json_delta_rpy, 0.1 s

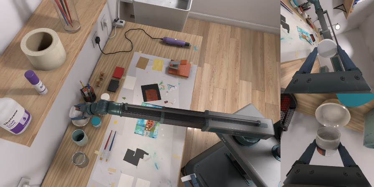R 824 -777 108, 64 -50 -58, 55 83 -11, 66. L 487 -140 248, -26 -97 0, -25 7 97, 66. Camera 741 -158 1252, -25 -41 -88, -87 50 1

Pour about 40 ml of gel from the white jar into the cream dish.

{"right": {"position": {"x": 0.0, "y": -0.1, "z": 0.0}, "rotation": {"roll": 1.7, "pitch": -1.0, "yaw": -1.0}, "grip": 0.70}, "left": {"grip": 0.69}}
